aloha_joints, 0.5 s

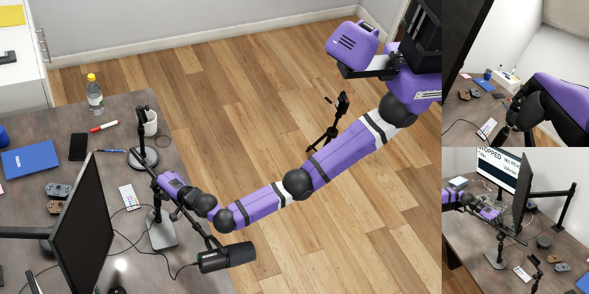R joints -16 50 39 68 -20 12, 721 -60 1044, 40 -37 -84, 40 -75 52, 2, tips 15 31 121, 16 64 123, 7 32 71, -8 28 65, -17 31 57. Torso joints 449. Base. Camera 777 885 2415, -17 -62 -77, -98 18 7
[-0.281, 0.866, 0.674, 1.195, -0.352, 0.201, 0.02, 0.015, 0.031, 0.121, 0.016, 0.064, 0.123, 0.007, 0.032, 0.071, -0.008, 0.028, 0.065, -0.017, 0.031, 0.057, 0.449, 0.000, 0.000, 0.000]

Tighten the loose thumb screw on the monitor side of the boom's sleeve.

[-0.290, 0.867, 0.638, 1.197, -0.296, 0.229, 0.09, 0.015, 0.026, 0.121, 0.015, 0.070, 0.123, 0.007, 0.031, 0.071, -0.008, 0.029, 0.065, -0.016, 0.031, 0.058, 0.449, 0.000, 0.000, 0.000]
